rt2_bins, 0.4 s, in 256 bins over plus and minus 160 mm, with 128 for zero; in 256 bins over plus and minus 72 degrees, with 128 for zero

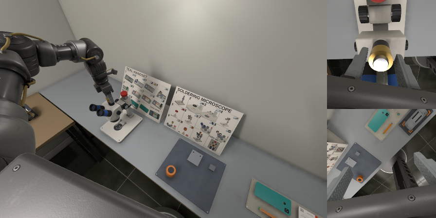R 390 -410 1369, 0 0 -100, -77 -64 0, 110. L 551 516 1085, 2 0 -100, -49 -87 -1, 47. Base. Head 20 48. Camera 124 27 1626, 63 23 -74, 34 -94 0

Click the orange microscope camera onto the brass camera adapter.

0 128 128 128 128 128 128 0 127 126 151 128 128 128 145 128 128 128 128 128
